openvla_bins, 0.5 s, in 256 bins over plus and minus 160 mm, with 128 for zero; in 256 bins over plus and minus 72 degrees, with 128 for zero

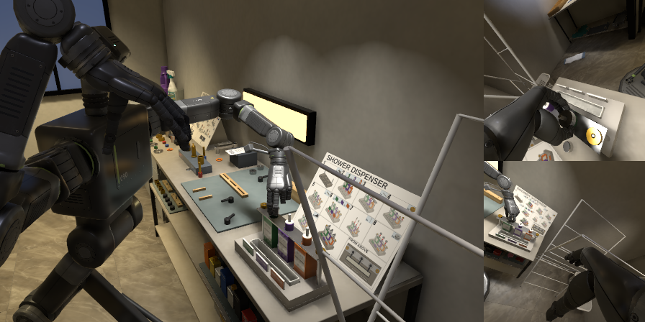R -154 -28 582, 2 93 37, 97 -11 22, 96, tips 15 -12 123, 21 106 124, 4 106 125, -13 107 122, -28 104 102. L 101 149 1149, 3 93 37, 13 -37 92, 28, tips 15 -25 124, 24 -68 126, 7 -69 125, -10 -42 56, -22 -42 51. Base. Camera 736, -2 -93 -37

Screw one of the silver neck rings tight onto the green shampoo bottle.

129 128 128 128 128 128 255 128 128 128 128 128 128 128 128 128 128 128 128 128 128 128 128 129 128 130 224 167 34 128 128 127 128 127 128 128 127 128 128 128 128 128 128 128 128 128 128
